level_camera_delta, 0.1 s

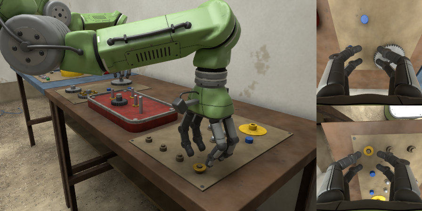R 99 259 443, 0 100 0, -62 0 78, 35, tips 18 -25 147, 18 26 147, -18 26 146, -18 -25 147. L -185 236 1154, 0 100 0, -63 0 78, 35, tips 18 25 146, 18 -25 147, -18 -25 147, -18 26 146. Base. Camera 1082, 0 32 95, 100 1 0

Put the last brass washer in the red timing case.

R500512500500500500501t500501500i500500500m500500500r500500500 L500500500500500500501t500500500i500500500m500500500r500500500 B500500500
